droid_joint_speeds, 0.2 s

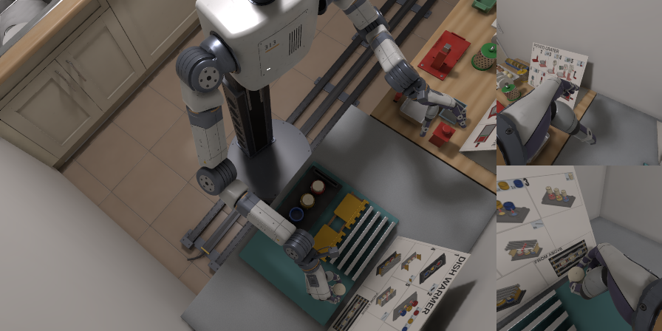R joints 25 21 -23 71 7 -40 79, 700 -248 88, 42 45 -79, 74 -68 0, 19, tips 15 23 124, 14 69 125, 7 44 68, -10 40 60, -21 40 55. L joints 6 30 -16 127 -11 -85 98, 535 287 260, 59 -20 -78, -45 -89 -11, 96, tips 15 12 123, 21 -106 124, 4 -106 125, -13 -107 122, -28 -104 102. Torso joints 896. Base. Camera 650 -416 1421, -32 14 -94, 61 79 -9

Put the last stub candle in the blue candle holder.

[-0.34, 0.27, 0.03, 0.99, 0.11, -0.60, -0.04, 0.96, 0.000, 0.000, 0.000, 0.000, 0.000, 0.000, 0.000, 0.000, -0.006, 0.000, 0.000, -0.005, -0.002, -0.001, -0.008, 0.00, 0.00, 0.00, 0.01, 0.00, 0.00, 0.00, 0.00, 0.000, 0.000, 0.000, 0.000, 0.000, 0.000, 0.000, 0.000, 0.000, 0.000, 0.000, 0.000, 0.000, 0.000, 0.000, -0.002, 0.000, 0.000, 0.00]
